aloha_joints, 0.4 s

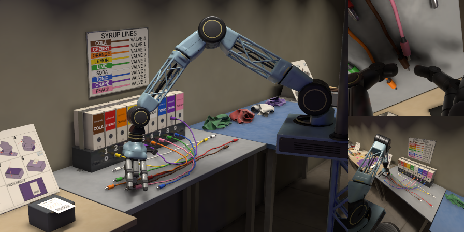R joints -5 55 26 92 -23 30 -89, 743 335 29, 6 20 -98, -62 78 12, 29, tips 0 -27 157, 30 125 157, 0 25 160, -30 125 157. Torso joints 583. Base. Camera -77 2043 781, 34 -91 -24, -94 -35 0
[-0.088, 0.961, 0.450, 1.614, -0.394, 0.523, -1.561, 0.19, 0.000, -0.027, 0.157, 0.030, 0.125, 0.157, 0.000, 0.025, 0.160, -0.030, 0.125, 0.157, 0.583, 0.000, 0.000, 0.000]

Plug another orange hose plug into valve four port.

[-0.110, 0.977, 0.415, 1.613, -0.383, 0.485, -1.498, 0.19, 0.000, -0.027, 0.157, 0.030, 0.125, 0.157, 0.000, 0.025, 0.160, -0.030, 0.125, 0.157, 0.583, 0.000, 0.000, 0.000]
